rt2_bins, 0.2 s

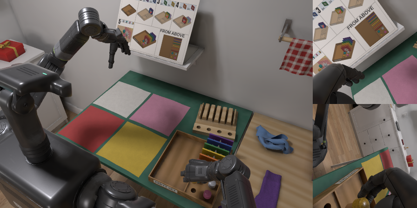R 332 -324 131, 40 18 -90, -41 91 0, 22, tips 14 27 124, 24 65 125, 6 64 125, -10 43 56, -22 42 51. L 513 116 423, 0 0 -100, -100 0 0, 96, tips 15 12 123, 21 -106 124, 4 -106 125, -13 -107 122, -28 -104 102. Base. Camera -153 -475 956, 63 40 -67, 51 -86 -3

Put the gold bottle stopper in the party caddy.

0 129 128 113 128 128 128 235 128 128 128 128 128 128 128 128 128 128 128 128 128 128 128 128 128 128 128 128 128 0 128 128 128 128 128 128 128 128 128 128 128 128 128 128 128 128 128 128
